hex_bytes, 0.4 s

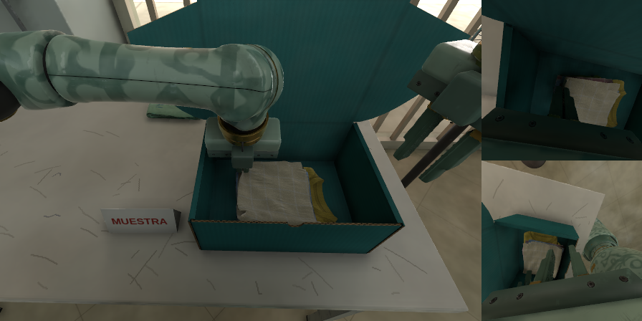R 220 214 179, -8 100 -3, 41 0 -91, 28. L 4 343 275, 1 98 20, 100 0 -2, 2. Base. Head 0 50. Camera 415, 0 77 64, 100 0 0

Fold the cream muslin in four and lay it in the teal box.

800800800800800800BF07B48107E87DD8128B1FEE800800800800800
